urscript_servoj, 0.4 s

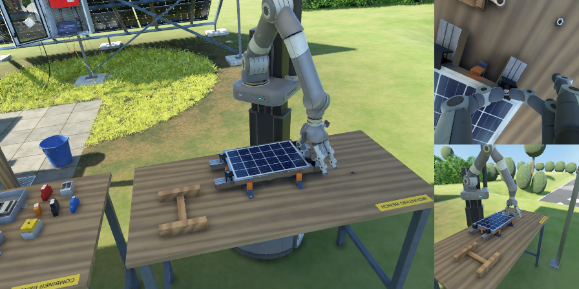R joints -47 37 15 118 -29 31 0, 293 404 85, 0 0 -100, 34 94 0, 7, tips 0 -16 157, 30 99 175, 0 14 160, -30 99 175. Torso joints 865. Base. Camera 1420 777 869, -67 -53 -51, -58 81 -9
servoj([-0.8218, 0.6517, 0.2632, 2.0620, -0.5049, 0.5471, 0.0016])
rq_move(243)
set_thumb([0.000, -0.016, 0.157])
set_index([0.030, 0.099, 0.175])
set_middle([0.000, 0.014, 0.160])
set_ring([-0.030, 0.099, 0.175])
set_torso([0.865])
set_base([0.000, 0.000, 0.0000])

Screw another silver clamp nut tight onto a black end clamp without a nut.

servoj([-0.8311, 0.6513, 0.2525, 2.0638, -0.4923, 0.5422, 0.0376])
rq_move(227)
set_thumb([0.000, -0.022, 0.157])
set_index([0.030, 0.103, 0.173])
set_middle([0.000, 0.019, 0.160])
set_ring([-0.030, 0.103, 0.173])
set_base([0.000, 0.000, 0.0003])
